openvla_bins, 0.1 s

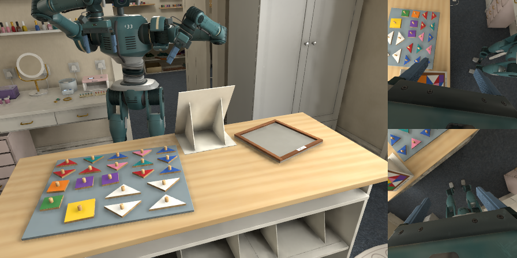R -406 -348 1198, 4 89 45, -100 0 8, 110. L -106 -306 1191, -53 81 25, -9 -34 94, 110. Base. Camera 613, -4 -89 -45

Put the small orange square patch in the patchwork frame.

128 128 128 128 128 128 255 119 133 122 137 117 122 255 128 128 128
